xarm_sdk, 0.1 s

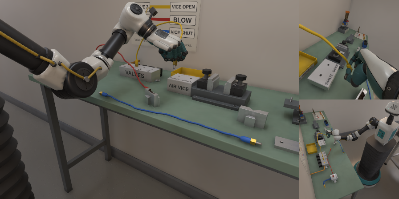R 531 -512 999, 31 -25 -92, -26 -95 17, 3, tips 18 33 106, 18 58 108, 7 45 63, -10 43 55, -22 42 50. Base. Camera -199 -662 1181, 86 30 -41, 33 -94 0
arm.set_servo_cartesian([530.9, -512.4, 998.7, 169.6, -20.8, -11.3])
arm.set_gripper_position(29)
arm.move_thumb(17.8, 33.4, 106.4)
arm.move_index(18.3, 58.0, 108.2)
arm.move_middle(6.6, 45.3, 62.6)
arm.move_ring(-9.9, 42.9, 55.5)
arm.move_little(-22.1, 41.7, 50.4)
base.move(0.0, 0.0, 0.0)

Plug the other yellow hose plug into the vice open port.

arm.set_servo_cartesian([546.0, -520.3, 1005.3, 172.1, -34.3, -17.5])
arm.set_gripper_position(1)
arm.move_thumb(18.1, 42.4, 101.4)
arm.move_index(20.3, 48.0, 102.2)
arm.move_middle(6.6, 45.0, 63.0)
arm.move_ring(-10.0, 42.8, 55.5)
arm.move_little(-21.8, 41.7, 50.3)
